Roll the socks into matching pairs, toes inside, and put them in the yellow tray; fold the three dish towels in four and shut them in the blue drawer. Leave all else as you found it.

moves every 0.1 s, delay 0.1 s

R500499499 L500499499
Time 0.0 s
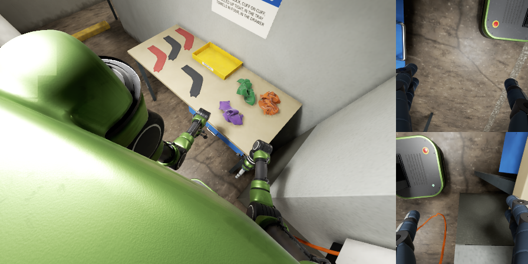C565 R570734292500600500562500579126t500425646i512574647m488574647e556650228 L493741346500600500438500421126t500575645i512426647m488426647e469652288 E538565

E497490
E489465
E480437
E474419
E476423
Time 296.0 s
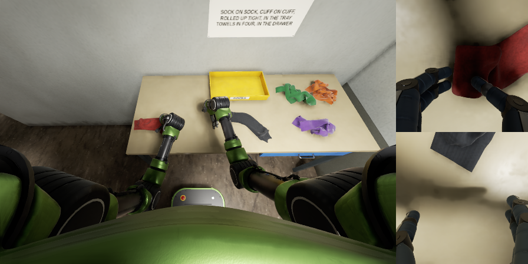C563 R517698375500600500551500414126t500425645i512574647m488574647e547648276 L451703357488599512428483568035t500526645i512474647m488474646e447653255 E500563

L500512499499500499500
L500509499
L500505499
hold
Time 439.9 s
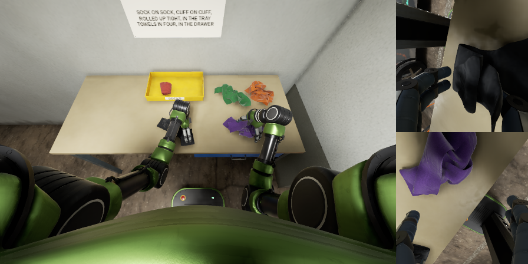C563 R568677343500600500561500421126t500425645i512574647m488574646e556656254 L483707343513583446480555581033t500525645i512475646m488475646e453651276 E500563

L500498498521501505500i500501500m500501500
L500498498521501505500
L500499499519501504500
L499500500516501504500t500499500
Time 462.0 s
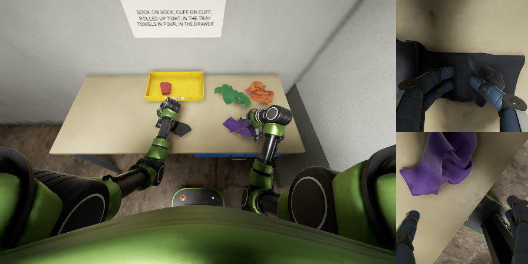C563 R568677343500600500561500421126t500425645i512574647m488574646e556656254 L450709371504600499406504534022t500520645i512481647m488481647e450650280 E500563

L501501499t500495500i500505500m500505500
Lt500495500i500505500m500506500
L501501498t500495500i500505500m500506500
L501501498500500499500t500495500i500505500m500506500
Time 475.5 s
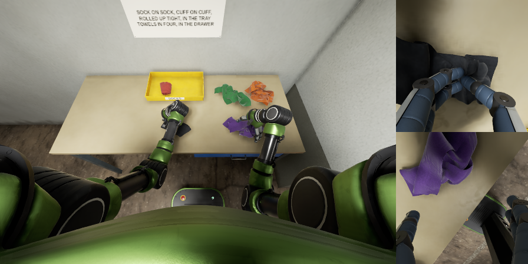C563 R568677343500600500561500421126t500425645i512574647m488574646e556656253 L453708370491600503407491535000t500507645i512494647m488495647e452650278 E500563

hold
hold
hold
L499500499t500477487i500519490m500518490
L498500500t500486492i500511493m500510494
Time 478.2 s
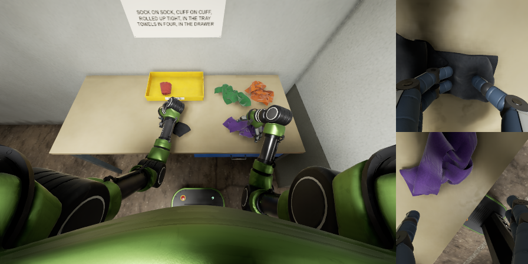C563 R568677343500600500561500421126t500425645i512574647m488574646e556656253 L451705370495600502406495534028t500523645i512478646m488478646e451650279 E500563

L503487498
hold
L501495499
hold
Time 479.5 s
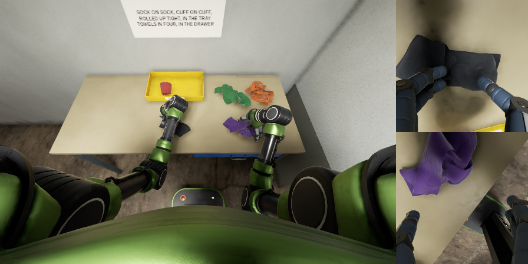C563 R568677343500600500561500421126t500425645i512574647m488574646e556656253 L456698368494600502406494534046t500532646i512469647m488468646e453651277 E500563

L521496488501504502500
L521498487501507503500
L521499487501509503500
L521500486502510503500
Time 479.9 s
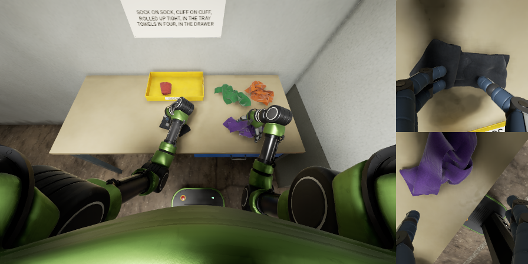C563 R568677343500600500561500421126t500425645i512574647m488574646e556656253 L462697364492600504408491537047t500532646i512468647m488468646e454651275 E500563

L521501487502511503500
L522501487502511503500
L522502487502512503500
L521502487502511503500
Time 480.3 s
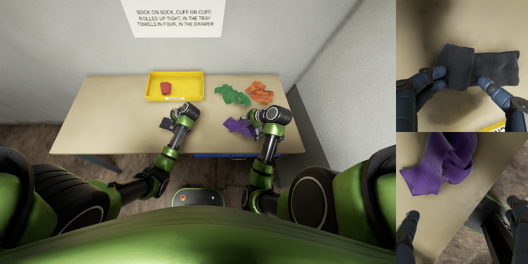C563 R568677343500600500561500421126t500425645i512574647m488574646e556656254 L469697361489599507413487547047t500532646i512468647m488468646e455653270 E500563

L519502488502511503500
L516503489501509502500
L512503491501507502500
L508502494
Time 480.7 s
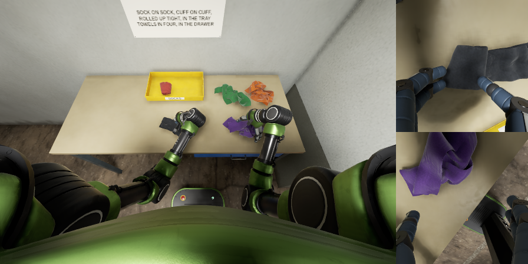C563 R568677343500600500561500421126t500425645i512574647m488574646e556656254 L475698357486599510419483557047t500532646i512468647m488468646e455654266 E500563

hold
L501500498500501500500
hold
hold
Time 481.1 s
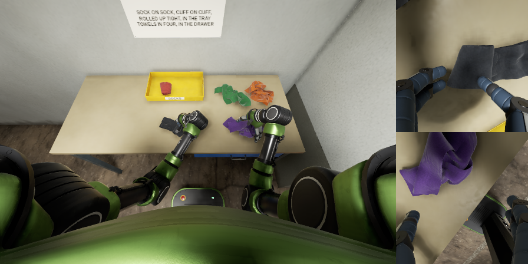C563 R568677343500600500561500421126t500425645i512574647m488574646e556656254 L477699356485598511422482559047t500532646i512468647m488468646e455654265 E500563

hold
L500503499501500501500
L500506499
L500511499503500503500
L500514499503500504500
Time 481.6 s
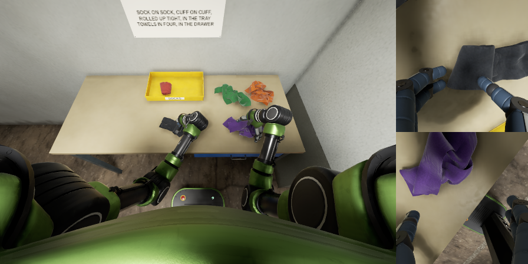C563 R568677343500600500561500421126t500425645i512574647m488574646e556656254 L477700356485598511422481559047t500532646i512468647m488468646e455654265 E500563

L500516498504500505500
L501517498503500504500
L500515498503500504500
L500513499
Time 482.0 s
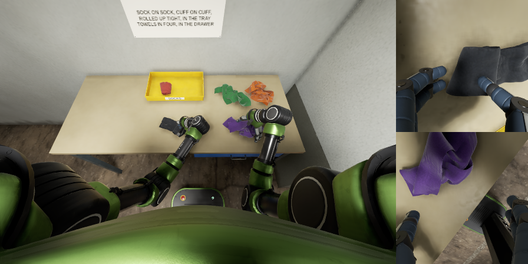C563 R568677343500600500561500421126t500425645i512574647m488574646e556656254 L477705356480597515423475559047t500532646i512468647m488468646e455654264 E500563

L500510499502500502500
L500507499
L500504499
hold
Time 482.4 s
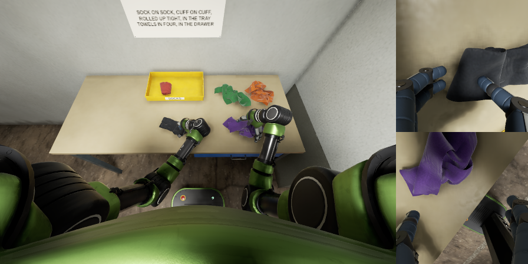C563 R568677343500600500561500421126t500425645i512574647m488574646e556656254 L477708356478596517423472558047t500532646i512468647m488468646e456654264 E500563

hold
hold
L499500500502500502500t500496500i500504500m500504500
L498500500503500504500t500495500i500505500
L497500501504500505500t500495500m500504500
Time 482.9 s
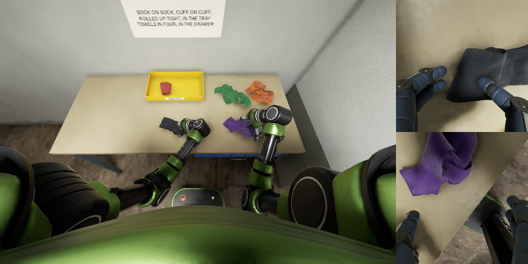C563 R568677343500600500561500421126t500425645i512574647m488574646e556656254 L477708356477596517424471558044t500531646i512470647m488470646e456654264 E500563

L497499501504500505500t500495500i500505500m500504500
L497499501504500506500t500495500i500505500m500504500
L497500501505500506500t500495500i500505500m500504500
L496500501505500506500t500495500i500505500m500504500
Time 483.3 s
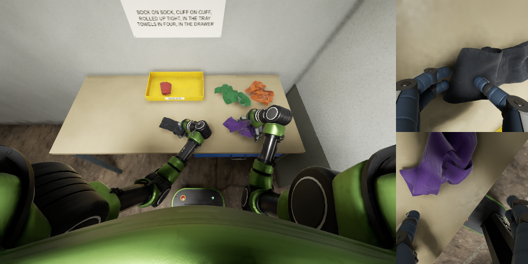C563 R568677343500600500561500421126t500425645i512574647m488574646e556656254 L476708357471593521426464557033t500525646i512476646m488474646e456654264 E500563

L497500501505500505500t500495500i500505500m500504500
L497500501504500505500t500495500i500505500m500504500
L497500501504500506500t500495500i500505500m500504500
L496501502504500506500t500495500i500505500m500504500
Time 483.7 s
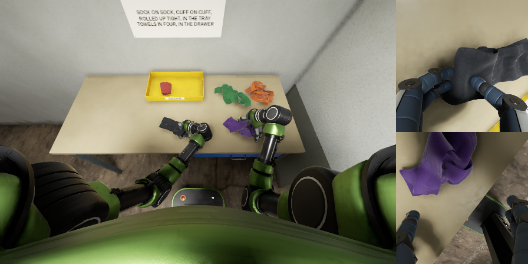C563 R568677343500600500561500421126t500425645i512574647m488574646e556656254 L475708357466590526428457555023t500520646i512481647m488478646e456654264 E500563

L496501502505500506500t500495500i500505500m500504500
Lt500495500i500505500m500504500
L497499501t500494500i500505500m500504500
L497499501t500494500i500505500m500504500
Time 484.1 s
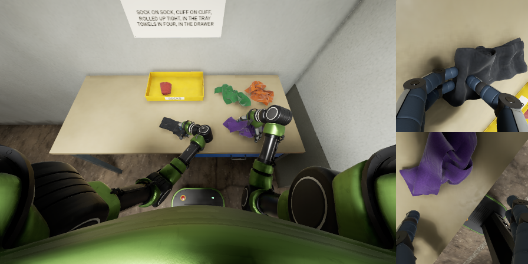C563 R568677343500600500561500421126t500425645i512574647m488574646e556656254 L474709358461587530431451553013t500514646i512486647m488483646e457654264 E500563

L497499501t500494500i500505500m500504501
L497499501t500494500i500506500m500504501
L497498501500500501500t500493499i500506499m500505500
Lt500493499i500507499m500507499
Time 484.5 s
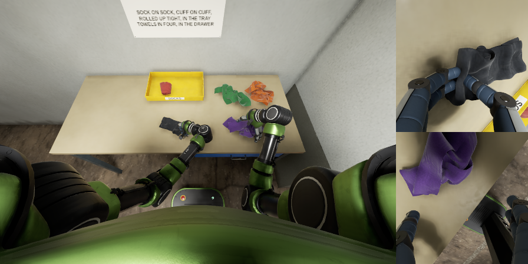C563 R568677343500600500561500421126t500425645i512574647m488574646e556656254 L474708359461587530431450553005t500510647i512490648m488485648e457654264 E500563

Lt500497499i500508499m500508499
Li500503499
Lm500508499
Lm500508499
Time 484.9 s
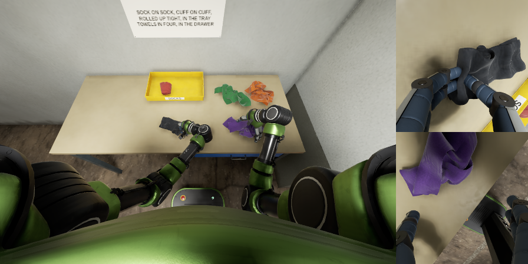C563 R568677343500600500561500421126t500425645i512574647m488574646e556656254 L473708359460586530431450553004t500511648i512490648m488489648e457654264 E500563

Lm500509498
Lm500509498
Lt500487494i500510496m500510495
Lt500478489i500517493m500516492
Lt500471483i500522489m500521488
Lt500472484
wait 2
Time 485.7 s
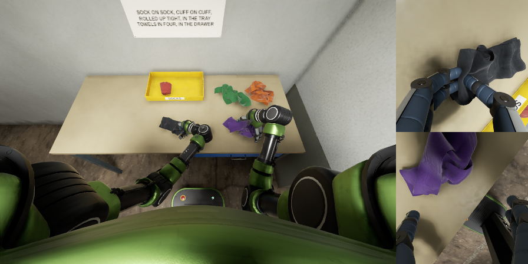C563 R568677343500600500561500421126t500425645i512574647m488574646e556656254 L473708359460586530431450553001t500510647i512492648m488492648e457654264 E500563

L499498499499500497500
L498495500497499495500
L497492500494499491500
L496489501492498488500
L496487502490497485500
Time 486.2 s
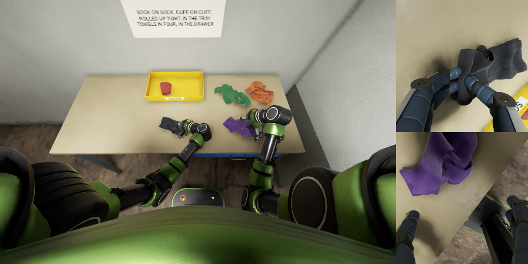C563 R568677343500600500561500421126t500425645i512574647m488574646e556656254 L473707359463589528429454553001t500509647i512492648m488492648e456654264 E500563

L494486503489497484500
L494486503488497483500
L493487503488497483500
L493488504488495482500
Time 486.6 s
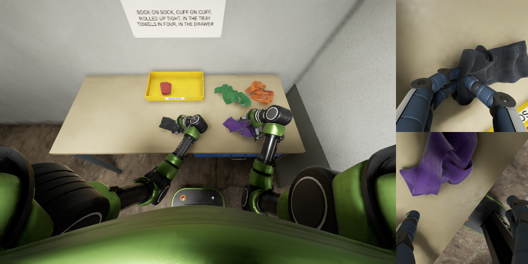C563 R568677343500600500561500421126t500425645i512574647m488574646e556656254 L472704360478596516421472555001t500509646i512492648m488492648e455654266 E500563

L492489504489494482500
L491490505489494482500
L490490505489494482500
L489490505490493482500
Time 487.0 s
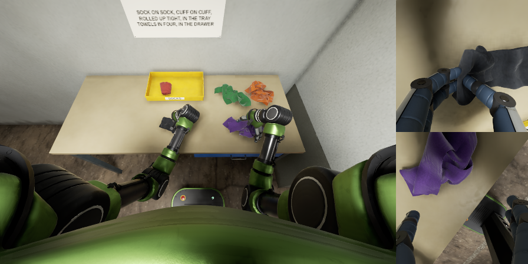C563 R568677343500600500561500421126t500425645i512574647m488574646e556656254 L470701361496600503415495553000t500509646i512492648m488491648e454653270 E500563

L488492505490493482500m500522489
L488494505490493482500
L488495506490493482500
L487497506490493481500
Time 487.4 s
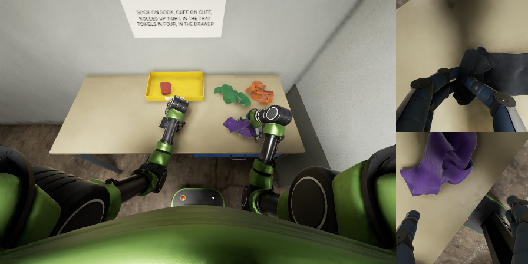C563 R568677343500600500561500421126t500425645i512574647m488574646e556656253 L467698362516599493413517546000t500509646i512492648m488491648e452651275 E500563

L487499506491493481500
L486500506492492481500
L486501506493492481500t500474486
L486502506493492481500
